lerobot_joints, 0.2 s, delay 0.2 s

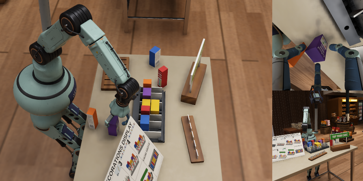R joints 34 30 99 -4 60 36, 338 -275 100, -29 4 -96, 35 -93 -15, 74, tips 0 -45 146, 39 22 146, -39 23 146. Torso joints 281. Base. Camera 537 -1206 1389, -7 65 -75, 100 7 -2
{"j1.pos": 34.1, "j2.pos": 29.6, "j3.pos": 99.3, "j4.pos": -3.7, "j5.pos": 60.4, "j6.pos": 36.1, "grip.pos": 52, "thumb_x.pos": 0.0, "thumb_y.pos": -45.2, "thumb_z.pos": 146.5, "index_x.pos": 38.6, "index_y.pos": 22.4, "index_z.pos": 146.4, "middle_x.pos": -38.9, "middle_y.pos": 22.7, "middle_z.pos": 146.5, "t1.pos": 281.5, "forward.pos": 0.0, "left.pos": 0.0, "turn_left.pos": 0.0}

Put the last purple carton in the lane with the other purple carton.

{"j1.pos": 34.0, "j2.pos": 30.4, "j3.pos": 99.6, "j4.pos": -3.7, "j5.pos": 59.3, "j6.pos": 36.2, "grip.pos": 48, "thumb_x.pos": 0.0, "thumb_y.pos": -40.2, "thumb_z.pos": 146.5, "index_x.pos": 34.6, "index_y.pos": 19.4, "index_z.pos": 146.4, "middle_x.pos": -34.9, "middle_y.pos": 19.7, "middle_z.pos": 146.5, "t1.pos": 281.5, "forward.pos": 0.0, "left.pos": 0.0, "turn_left.pos": 0.0}
